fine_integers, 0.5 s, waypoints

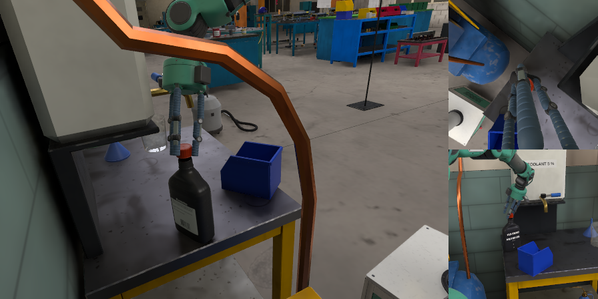R 439 864 1002, -32 33 -89, 31 92 23, 46. Camera -114 1099 1277, 76 -48 -43, -56 -83 -6
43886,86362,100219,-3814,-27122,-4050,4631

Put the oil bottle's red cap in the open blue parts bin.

46745,74325,101111,-11688,-27133,-3483,4472
